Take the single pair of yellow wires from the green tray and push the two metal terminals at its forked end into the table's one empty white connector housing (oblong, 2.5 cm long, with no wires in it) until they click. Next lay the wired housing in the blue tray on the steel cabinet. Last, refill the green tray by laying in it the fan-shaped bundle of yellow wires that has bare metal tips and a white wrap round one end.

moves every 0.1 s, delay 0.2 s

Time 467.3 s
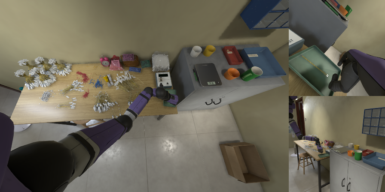C569 R554699318505600498600495499010t517527604i518568605m506536587r491531578l481532570e468641266

Rt501501497i502490495m500499497r500499497l502500498
Rt500500501i500498500m500501500r500500501l501500500
Rt500502501m500501501r500500501
Rt500501501
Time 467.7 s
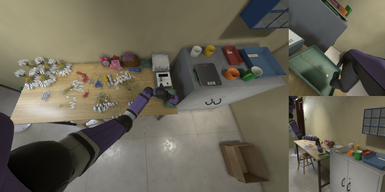C569 R554699318505600498600495499002t517532603i519561603m506536586r491531577l481532570e468641266

Rm500500501
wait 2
R501504500500500502500
R501507500500501504500
R502509499500501505500
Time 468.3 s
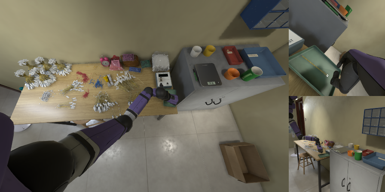C569 R554699318505600498600495499000t518534604i518561604m506537587r491531578l481532570e468641266

R501509500500500506500
R501509499500500506500
R501508500501500506500
R500508500501500505500
